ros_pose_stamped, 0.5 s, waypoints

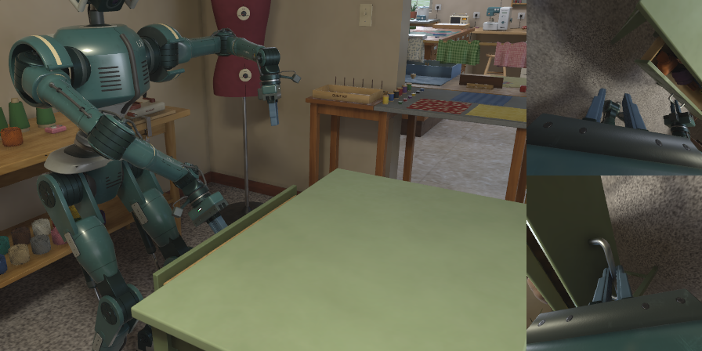R 457 -1 711, 65 2 -76, -76 -1 -65, 10. L 362 398 939, 17 -10 -98, 41 -90 16, 31. Base. Camera 1233 -976 1362, -52 78 -35, 83 55 -2
right_pose: {position: {x: 0.4566, y: -0.0014, z: 0.7106}, orientation: {x: -0.668, y: 0.659, z: -0.239, w: 0.249}}
right_gripper: {position: 0.0098}
left_pose: {position: {x: 0.3619, y: 0.3980, z: 0.9388}, orientation: {x: 0.971, y: 0.217, z: 0.073, w: 0.068}}
left_gripper: {position: 0.0305}
base: {forward: 0.0000, left: 0.0000, turn_left: 0.000}

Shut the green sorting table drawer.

right_pose: {position: {x: 0.5213, y: -0.0030, z: 0.7111}, orientation: {x: -0.639, y: 0.643, z: -0.295, w: 0.302}}
right_gripper: {position: 0.0000}
left_pose: {position: {x: 0.3625, y: 0.3982, z: 0.9387}, orientation: {x: 0.971, y: 0.217, z: 0.072, w: 0.068}}
base: {forward: -0.0002, left: -0.0001, turn_left: 0.000}
